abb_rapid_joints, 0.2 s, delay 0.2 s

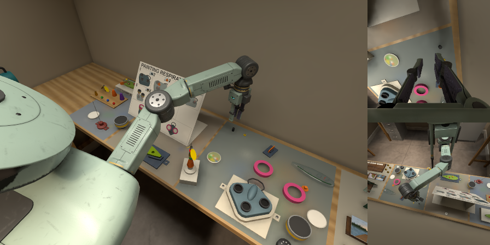R joints -1 111 90 51 73 103 -112, 806 -276 975, -1 0 -100, 88 -48 -1, 27. Torso joints 585. Base. Camera 77 -315 1568, 68 27 -68, 38 -93 1
MoveAbsJ [-1.4,110.8,90.3,50.5,72.9,103.4,-112.4], vmax, fine, tool0;
g_MoveTo 27.3;
Set_torso [584.6];
Set_base [0.0,0.0,0.0];

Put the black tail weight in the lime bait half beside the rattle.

MoveAbsJ [4.5,104.9,94.3,39.6,77.4,98.7,-104.2], vmax, fine, tool0;
Set_base [0.1,0.2,0.0];
